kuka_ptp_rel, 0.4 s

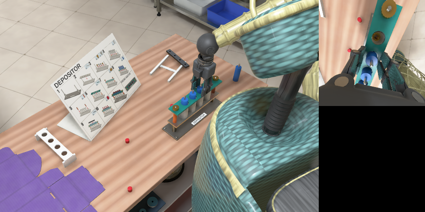R joints 128 43 43 129 -80 -59 -36, 567 -171 164, 2 0 -100, -95 -33 -2, 43. Torso joints 661. Base. Camera -257 457 1106, 62 -32 -72, -45 -90 2

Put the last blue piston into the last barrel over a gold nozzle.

PTP_REL {A1 3.50, A2 3.82, A3 -0.08, A4 -1.20, A5 3.48, A6 -3.52, A7 -5.74}
GRIP(45.5)
SET_torso({t1 -1.1})
